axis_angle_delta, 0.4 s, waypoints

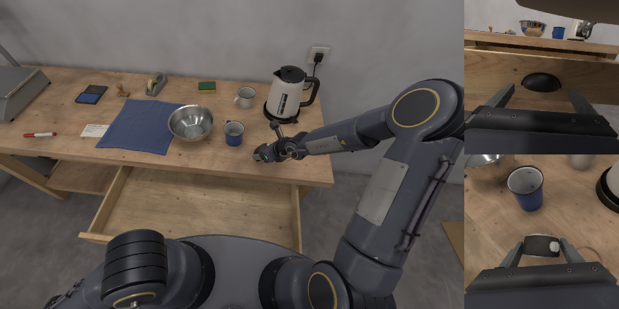R 519 -55 220, 42 41 -81, 70 -72 0, 75. L 88 177 46, 100 0 -9, 0 -100 0, 110. Camera 42 10 883, 56 7 -83, 12 -99 0

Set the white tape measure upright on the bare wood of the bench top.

right position: 0.2 -0.1 -0.3; rotation: -0.41 -0.77 0.49 0.2; gripper: 6.5
left position: 0.0 0.0 0.0
